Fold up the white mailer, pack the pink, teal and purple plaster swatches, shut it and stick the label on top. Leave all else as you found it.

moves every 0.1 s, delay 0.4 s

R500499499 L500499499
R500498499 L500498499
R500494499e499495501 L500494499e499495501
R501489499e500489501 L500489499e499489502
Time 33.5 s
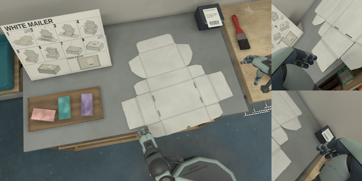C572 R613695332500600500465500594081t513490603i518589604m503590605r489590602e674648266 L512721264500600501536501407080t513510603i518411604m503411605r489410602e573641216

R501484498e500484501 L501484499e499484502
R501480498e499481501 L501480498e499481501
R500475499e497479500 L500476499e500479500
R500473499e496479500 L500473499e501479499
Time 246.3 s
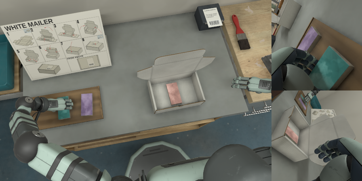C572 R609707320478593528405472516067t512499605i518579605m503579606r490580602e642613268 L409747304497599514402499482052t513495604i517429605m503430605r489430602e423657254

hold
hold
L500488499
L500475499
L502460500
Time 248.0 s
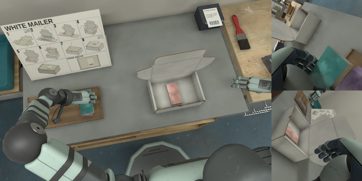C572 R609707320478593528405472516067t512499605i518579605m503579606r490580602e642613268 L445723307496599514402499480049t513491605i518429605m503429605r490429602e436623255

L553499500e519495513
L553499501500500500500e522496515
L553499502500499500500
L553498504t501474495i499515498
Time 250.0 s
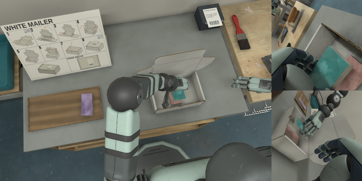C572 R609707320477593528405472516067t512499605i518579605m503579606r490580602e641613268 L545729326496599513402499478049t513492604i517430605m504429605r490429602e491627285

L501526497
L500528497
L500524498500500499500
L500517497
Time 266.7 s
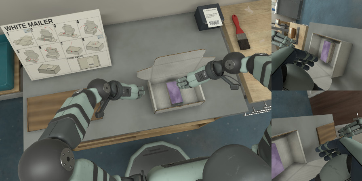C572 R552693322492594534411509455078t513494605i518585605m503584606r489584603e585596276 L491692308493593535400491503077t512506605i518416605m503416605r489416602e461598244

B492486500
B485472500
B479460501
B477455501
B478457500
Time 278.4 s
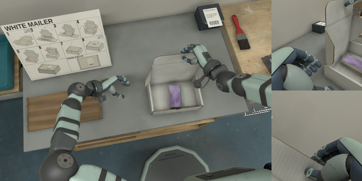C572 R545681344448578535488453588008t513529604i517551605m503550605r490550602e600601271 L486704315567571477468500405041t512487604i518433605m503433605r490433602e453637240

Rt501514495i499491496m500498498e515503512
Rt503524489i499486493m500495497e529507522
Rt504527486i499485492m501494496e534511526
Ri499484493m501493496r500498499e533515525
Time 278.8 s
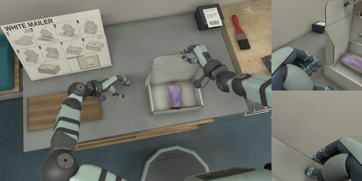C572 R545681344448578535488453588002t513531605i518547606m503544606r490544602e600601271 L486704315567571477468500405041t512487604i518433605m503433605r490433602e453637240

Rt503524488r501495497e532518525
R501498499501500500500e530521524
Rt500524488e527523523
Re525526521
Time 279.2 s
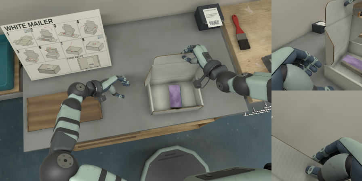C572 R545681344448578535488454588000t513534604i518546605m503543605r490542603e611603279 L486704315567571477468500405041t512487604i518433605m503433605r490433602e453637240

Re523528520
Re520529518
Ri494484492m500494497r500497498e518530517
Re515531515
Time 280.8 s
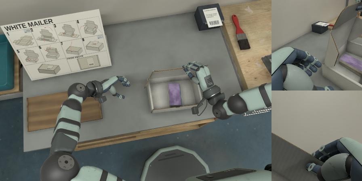C572 R547685330444551565493419558000t516538602i520548606m504545606r489543603e616623298 L486703314567571477468500405041t512487604i518433605m503433605r490433602e453637240

R502507498t502504498i499505501r500496499
Rm500499499
Rt502504498i500503500r501495498
Rt502503498i500503500m500500499r501497498
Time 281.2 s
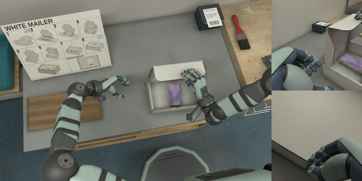C572 R547695329443532576495407536000t514534604i520544605m504549606r489550604e598636300 L486704315567571477468500405041t512487604i518433605m503433605r490433602e453637240

Rt501498499i500506500m501504499r501502499
Rt500492500i499506500m500506498r501504497
Rt499489501i499504500m500505498r501504497
Rt498492501m499503498r501502497
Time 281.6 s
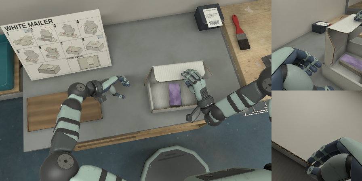C572 R547696328443532576495407536004t514533603i519549606m504550607r488552605e598637301 L486704314567571477468500405041t512487604i518433605m503433605r490433602e453637240

Rt498496501r501499498
hold
Ri499499499m500498500r500497499
Ri499498499r500496499
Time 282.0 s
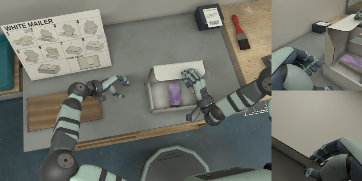C572 R547696328443532575495407536016t515527603i518555606m504557605r489558603e598637301 L486704315567571477468500405041t512487604i518433605m503433605r490433602e453637240

Rm500497500
Rm500497501r500495500
hold
Rm500497501r500495500e502504502
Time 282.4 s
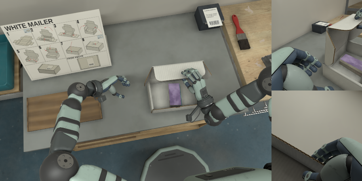C572 R547696328443532575496407537021t513523604i518556605m503558604r490559601e598637301 L486704315567571477468500405041t512487604i518433605m503433605r490433602e453637239

Re511509507
Re517514510
Ri500501500r500496500e518518510
Re516518509
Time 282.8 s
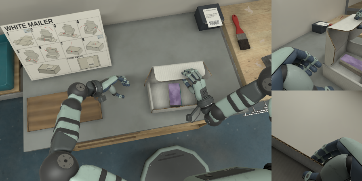C572 R547696328443532575495407536020t513523604i517555605m503556605r490557602e598637301 L486704315567571477468500405041t512487604i518433605m503433605r490433602e453637240

Rm499498499e514519507
Re511517505
hold
L501499499
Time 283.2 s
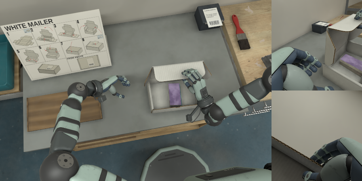C572 R547696328443532575495407537019t513523604i517555605m503555606r490556602e604643304 L486704315567571477468500405041t512487604i518433605m503433605r490433602e453637240

Rm501499499
hold
hold
Rr499497499
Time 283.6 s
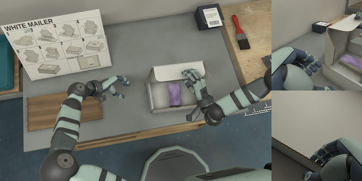C572 R547696328443532575495407536019t513523604i517555605m503555605r490555602e610649307 L486704315567571477468500405041t512487604i518433605m503433605r490433602e453637240

R501503500m500499500e492495499 L501500499e499502502
Re484488497 Le499499504
Rr500497499e478482495 Le500496506
Re473480493 Le500495507
Rr501497499e470480491 Le500495507
Re471483490 Le500495507
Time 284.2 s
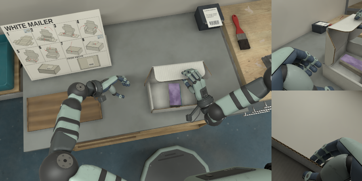C572 R547696328443532575495407536019t513523604i517555605m503555605r489555602e609648307 L486704315567571477468500405041t512487604i518433605m503433605r490433602e453637240

R502502500e476487491 L502499499e500496506
R502501500e483492494 Le500498504
Rm500499500e492496497
hold
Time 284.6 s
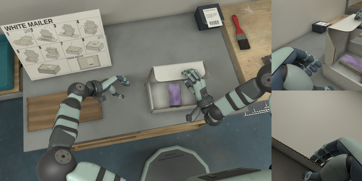C572 R547696328443532575495407536019t513523604i517555605m503555605r489556602e598639304 L486704315567571477467500405041t512487604i518433605m503433605r490433602e452634242

hold
hold
Rr500497500
R503500498t500497500i500503500m500502500r500501500
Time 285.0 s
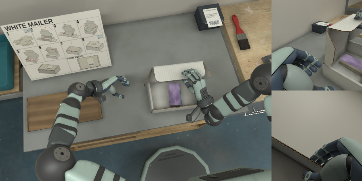C572 R547696328443532575495407537019t513523604i517555605m503555605r490556602e591635301 L486704315567571477467500405041t512487604i518433605m503433605r490433602e452632243

R509495489495500499500m500503500e500487496
R513487483491499499500e503473493
R508473491490499500500t500498500i500502500m500503499r500501499e513461491
R499461503490499501500t500498500i500502500r500502499
R495453513489498502500t500498500m500502500r500503500
R496451517488498501500t500497500i500502500m500502500r500503501
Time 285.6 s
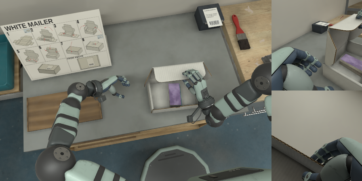C572 R548696326443535574495408539023t513521604i517558605m503557606r490558602e592633300 L486704315567571477468500405041t512487604i518433605m503433605r490433602e452632243

R501462515487499499500r500503501
R504476511487499498500m500501500
R506483511486498498500i500501500m500501500e570513507
R510489513484498497500t500499500i500501500e562519505
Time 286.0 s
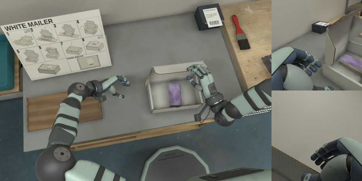C572 R548680327441546567494416553028t513519604i517560605m503560605r489559601e602612295 L486704315567571477467500405041t512487604i518433605m503433605r490433602e452632243

R514496513483497497500t500498500i500502500m500502500r500501500e544509495
R515502510482496497500e533503490
R515506508482495497500r500502500e530505491
R517511508483493497500i500501500
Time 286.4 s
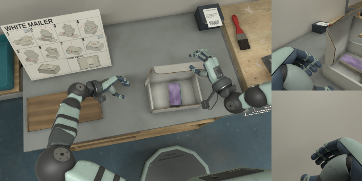C572 R549668332442560555491428569031t513517604i517561605m503561605r489562602e630607293 L486704315567571477468500405041t512487604i518433605m503433605r490433602e452632243

R520515508483491498500t500499500i500501500m500501500
R523517508484489499500
R526519508486488500500t500498500i500501500m500502500r500501500
R527523507487486501500
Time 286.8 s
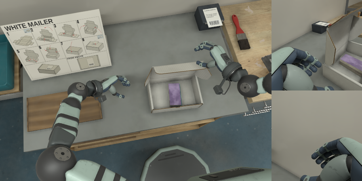C572 R555669337443575533484450585035t512516604i518563605m503563605r489563602e647610290 L486704315567571477468500405041t512487604i518433605m503433605r490433602e452632243

R529527505489484502500t500498500i500502500r500502500 L505497503502501500500
R532532504492483503500 L518492518509503501500
R531537503495483503500m500501500r500502500 L529490532515505502500
R525540503498484503500 L533493535515505502500
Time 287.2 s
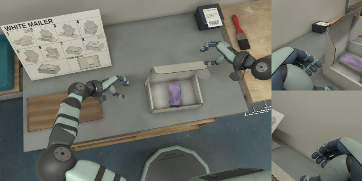C572 R564677340442581505469472591037t512515604i518564605m503564605r489564602e660618288 L486704315567571477468500405041t512487604i518433605m503433605r490433602e452632243

R514538505500487502500 L531499531511503502500
R495529508500493501500 L526507525506501501500
R482518509 L519511517
R486508504 L509507507
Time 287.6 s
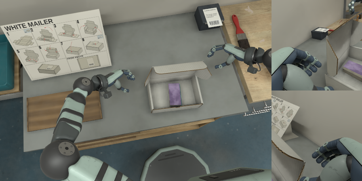C572 R577691342441578480447482583040t512513604i518566605m503566605r489566602e667629288 L492701323565574483463511408041t512487604i518433605m503433605r490433602e455633248

hold
hold
hold
hold
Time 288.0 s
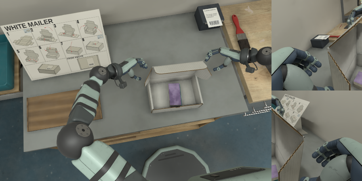C572 R577705346443577472438481576040t512513604i518566605m503566605r489567602e661637295 L504704335562577489460519410041t512487604i518433605m503433605r490433602e461637258

hold
R500499500
hold
hold
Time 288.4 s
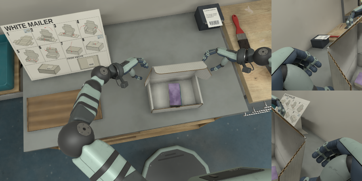C572 R576705346443577472438481576040t512513604i518566605m503566605r489567602e661638296 L504704336563577489460520410041t512487604i518433606m503433605r490433602e461637258

hold
hold
R488500493502499500500 L513499497501501500500
R475500487503499500500 L526499494502501500500
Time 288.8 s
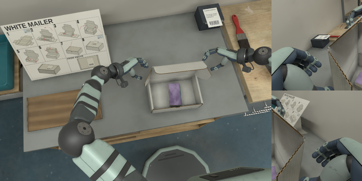C572 R576705347443577472438481576040t512513604i518566605m503566605r489567602e661638296 L504704336563577489460520410041t512487604i518433605m503433605r490433602e461637259

R474500484505499501500 L528500491505500501500
R479500482507499501500 L524501487508500501500
R488502481511500502500e504507499 L516502484512500501500
R497503480515500502500 L507503481516500501500i500501500
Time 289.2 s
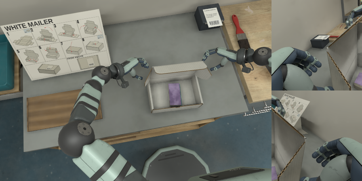C572 R574705345443577473437480575040t512513604i518566605m503566605r489567602e660637296 L507704335563577489460520411041t512487604i518433606m503433605r490433602e461637259

R501505480518500502500t502501500 L504505480518500502500
R502507480518500503500 L503507481518500502500
R503509481518501503500t503501500 L502509482518500502500t502498501i501502500
R503510483518501502500t503501501 L502510483518500502500
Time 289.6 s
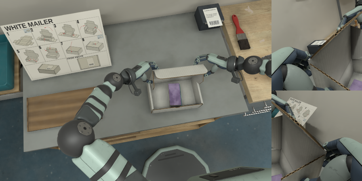C572 R565706339442579481437471572042t511512604i518566605m503566605r489567602e659638297 L516705331561579498459530414043t512489604i517433606m503433605r490433602e461634258

R502512483518500502500 L502511483518500502500t502497500
R502513484519500502500 L502512483518500502500
R502514485519500502500 L502513485518501502500i500503499
R502515485518499503500 L502514486519501502500
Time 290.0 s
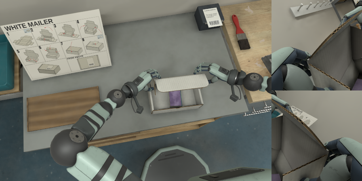C572 R566709331438579503439450561042t512512604i517567605m503566605r489567602e664644295 L518708324558579521458551425043t512489604i517433606m503433605r490433602e457637253

R502516486519499503500i500499501 L502515487519500502500t500498500
R501515488518500502500i500498501 L502515489517500501500
R500510492511500501500 L501509493510500501500
hold
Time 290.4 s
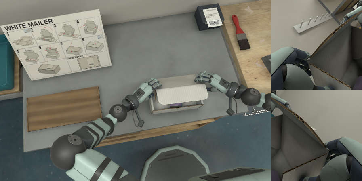C572 R567714325436572525441432545042t513512605i518567605m503566605r489567602e665655295 L518713318555572541456568441042t513488605i518433605m503433605r490433602e454646251

Ri501497499 L501499499501500500500t500497500
Rt501501499 Li499502501
hold
Ri500497499 L499498499499499500500t500499500i499499501m500498500r500499500
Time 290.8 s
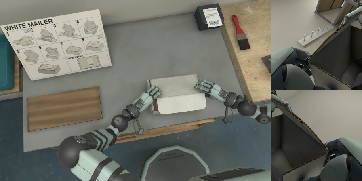C572 R568719321433562541444422527042t513512605i517568606m503566605r489567602e662667295 L519719314554563557453578458042t513488605i518434605m503433605r490433602e454658251

Ri500496500 L491491498495496501500t501501500i500497500m500497500r500497500
L484483497490493501500t501500500i500498500m500499500r500499500
L487480494487491502500t500504500i501495500m500497500r500497500
Rt500501500 L494482493486490502500t500502500i500499500m500499500r500499500
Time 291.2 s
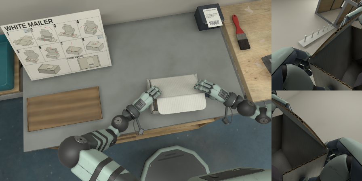C572 R568719321433562541444422527042t513512604i518567605m503566605r489567602e662667295 L519719314553562557453578459041t512488605i517435606m503433605r490433602e454658251

L498483494485490502500t500505500i500496500m500497500r500496500
Ri500496500 L500484494485490503500t500507500i500494500m500494500r500494500e498470485
Rt501502501 L502485494485490503500t500508500i500492500m500493500r500493500
L504486494485490502500r500495500
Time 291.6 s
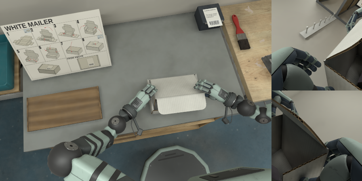C572 R568719321433562541444422527042t513512604i518567605m503566605r489567602e662667295 L514713313547570553457571445044t513489605i517432606m503431605r490431602e451648245

L507488495485490503500m500497500
L509489497485490503500t500503500i500498500m500497500r500498500
L512491498485490502500t500505500i500496500m500496500r500496500
L516493498486490502500t500503500i500497500m500497500r500497500
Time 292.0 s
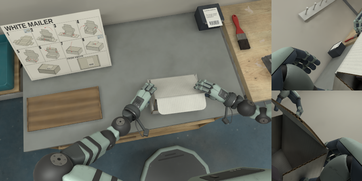C572 R568719321433562541444422527042t513511604i518567606m503566605r489567602e662667295 L513707310537582542466555424058t513496605i517425606m503425605r490425602e450634238

Rt500503499i500496499 L518494498485490503500t500505500i500495500m500495500r500495500
R502499500t500501499i500498499m500499500r500498500 L518494499485490503500t500503500
R512493501501499499500t500506499i500496499r500495500 L520497500485489502500
R521488503502497497500t501516497i500491499m500496499r500494500e520481489 L523501500485489502500t500501500r500498500
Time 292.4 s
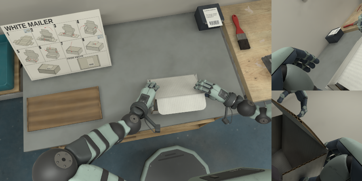C572 R568719321433562540444422527042t513512605i518566606m503566605r489567602e662667295 L517702309529592527477535409067t513500605i517421606m503421605r490421602e458618242

R521491511504494492500t502526494i499485498m500493499e518476490 L528506501486489502500
R516497521505491488500m500494499 L533512503486489502500t500501500i500499500m500498500r500498500
R513501526506490486500t501512496 L536517505485489502500t500501500
R511501527506490485500t500506499i500493499m500493500r500496500 L534518505486490502500
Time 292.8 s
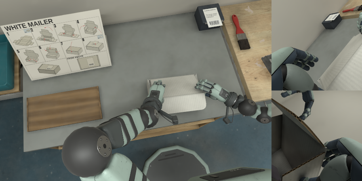C572 R570718322433562540443422526040t513513604i518566605m503566605r489565602e664665294 L525701308523597510491512401076t512505605i518416606m503416605r490416602e480600251

R511501526506489485500t500504500i500494499m500493500 L520511502491494501500
R511500524506490485500t498486506i501505503m500501502 L506503498t500497501m500501500r500502500
R510499523507490486500m500500501r500497500 Lt500493502i500502501m500503501r500505500
R508501524507490486500i501506502m500501501 Lr500501500
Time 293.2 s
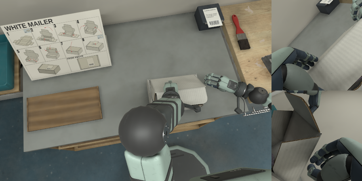C572 R578717330439569538429431513006t515537599i517552603m503559604r489561602e668654292 L539706310520598492507490401080t512507604i518415606m503415605r489415603e505597261

R499504525506490486500i500502500 L499500498m500503500r500501500
R487506523505491487500 Lr500501500
R469509515503494491500t500499500 Lt500498500r500501500
R454512506502498496500 Li500501500m500503500
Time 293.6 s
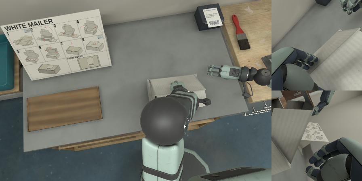C572 R584718342449578536415448494013t513529603i518553605m503556605r489557602e664645295 L544708311519597485513482402077t512504605i518415606m503413605r489415602e512599264

R451514500 Lt500497500r500501500
R456516497 L499501499502499500500t500499500
R468520494 L499510501508499501500t500501500
R479523491e486522505 L499519503514500502500i500499500
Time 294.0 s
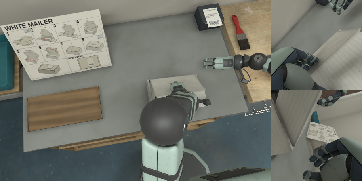C572 R578721352459584536409465480018t512524605i518555605m503555605r489555602e652643302 L544708311519597485513482402072t512501606i518417606m503415605r489416602e512599264

R488520488 L499522506516500502500t500501500
R495516488 L499521509515500501500t500499500
R498509492 L499520510512500501500t500498500
L498519510510500501500
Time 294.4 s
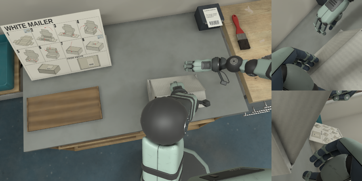C572 R560729351460584537408466479019t512524605i518555605m503555605r489555602e638649307 L544710311519598490514488402071t513501605i518418606m503417605r490417602e514600265

Rt502500500 L498519503512500501500i500499499m501500500e508529517
Ri501500500 L499518495514500502500e508535518
Rt503500500 L500511494509500501500e506526512
L500506496503500500500m499501501e502511506
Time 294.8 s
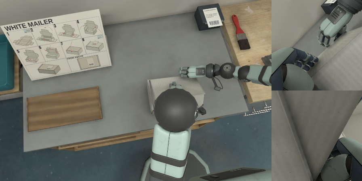C572 R556735348460583538409465479019t511524604i517555605m503555605r489555602e636654307 L544719315516598511513508401079t512508604i518416606m503417605r490417602e520609273

Rt503499500 L500504498r500502501
Rt503499500 Li500501501r500502501
Rt504499500 L500503499r500502501
L500499499t500495501r500501500e493500500
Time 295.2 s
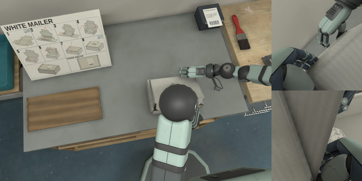C572 R556735348460583538409465479019t511524604i517555605m503555605r489555602e636654307 L544725315514596526513525404080t513510603i518415605m504414604r490415602e524620279

Rt504499501 L499495501e486498500
L498495507497499499500e477496500
L498498511495500499500r500501500
Ri501500501 L498505505500500500500r500501500
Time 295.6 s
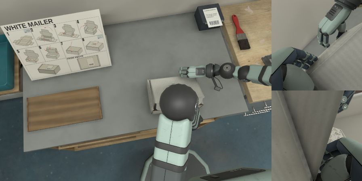C572 R556735348460583538409465479019t512524604i517555605m503555605r489555602e636654307 L544725315514595527513526404080t513509603i518414605m503413605r490414602e524620279

L499509498506500500500
Rt503501500 L501507496506500500500m500502500r500501500
Ri501500500
hold
